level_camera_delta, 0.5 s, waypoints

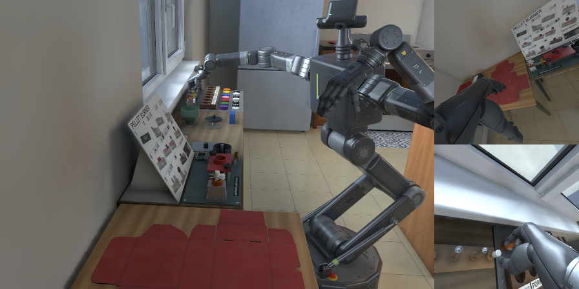R -119 530 2149, 0 100 0, -80 0 60, 14, tips 15 27 125, 15 67 125, 7 43 74, -10 40 66, -21 39 59. L 352 295 1056, 0 100 0, 96 0 28, 96, tips 15 12 123, 21 -106 124, 4 -106 125, -13 -107 122, -28 -104 102. Base. Camera 630, 1 36 93, 100 -2 0

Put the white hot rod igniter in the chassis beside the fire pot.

R499529495499501501499t500500500i500500500m500500499r500500500l501500500 L500500500500500500500 B500500500
